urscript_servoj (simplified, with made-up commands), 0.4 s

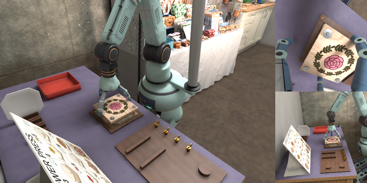R joints -9 2 129 -4 37 -77, 324 53 47, 0 -1 -100, 1 100 -1, 142, tips 0 -86 142, 81 41 140, -81 42 140. Torso joints 149. Base. Camera 690 650 560, -56 -62 -54, -75 66 1
servoj([-0.1641, 0.0411, 2.2536, -0.0681, 0.6491, -1.3472])
rq_move(0)
set_thumb([0.000, -0.086, 0.142])
set_index([0.081, 0.041, 0.140])
set_middle([-0.081, 0.042, 0.140])
set_torso([0.149])
set_base([0.000, 0.000, 0.0000])

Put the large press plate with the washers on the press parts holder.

servoj([-0.1650, 0.0366, 2.2514, -0.0696, 0.6567, -1.3458])
set_thumb([0.000, -0.084, 0.143])
set_index([0.067, 0.038, 0.146])
set_middle([-0.068, 0.039, 0.145])
set_base([0.000, 0.000, -0.0001])
